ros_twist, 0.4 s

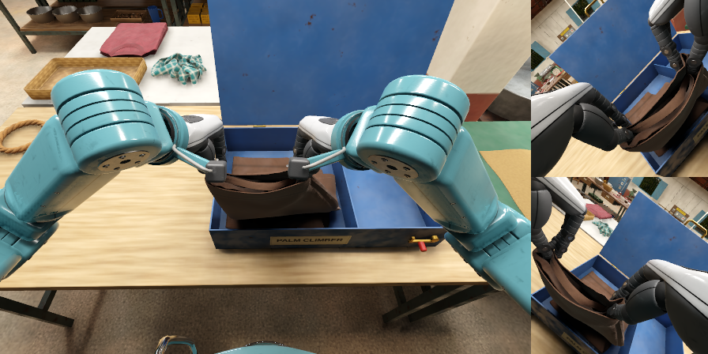R 382 -58 332, 3 18 -98, 99 13 5, 0, tips 15 38 125, 22 50 125, 6 51 126. L 388 82 329, 4 -8 -100, -98 19 -5, 0, tips 16 -36 124, 22 -49 125, 3 -47 122. Base. Head 0 52. Camera 111 0 664, 61 0 -79, 0 -100 0

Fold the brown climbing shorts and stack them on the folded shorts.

right_twist: {linear: {x: 0.002, y: 0.001, z: -0.106}, angular: {x: 0.00, y: 0.00, z: 0.00}}
right_gripper: {position: 0.000}
right_thumb: {thumb_x: 0.000, thumb_y: 0.000, thumb_z: 0.000}
right_index: {index_x: 0.000, index_y: 0.000, index_z: 0.000}
right_middle: {middle_x: 0.000, middle_y: 0.000, middle_z: 0.000}
left_twist: {linear: {x: 0.003, y: 0.001, z: -0.107}, angular: {x: 0.00, y: 0.00, z: 0.00}}
left_gripper: {position: 0.000}
left_thumb: {thumb_x: 0.000, thumb_y: 0.000, thumb_z: 0.000}
left_index: {index_x: 0.000, index_y: 0.000, index_z: 0.000}
left_middle: {middle_x: 0.000, middle_y: 0.000, middle_z: 0.000}
cmd_vel: {linear: {x: 0.000, y: 0.000}, angular: {z: 0.000}}
head: {pan: 0.00, tilt: 0.00}
